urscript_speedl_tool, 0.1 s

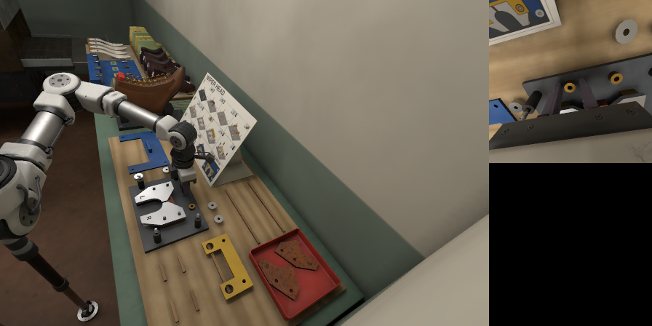R -121 610 540, 0 100 0, 49 0 -87, 32. Base. Camera 649, 10 65 76, 99 -15 0

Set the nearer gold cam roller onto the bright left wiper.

speedl(in_tool([-0.004, -0.007, 0.003, 0.00, 0.00, 0.00]), a=5)
rq_move(254)
set_base([0.000, 0.000, 0.00])
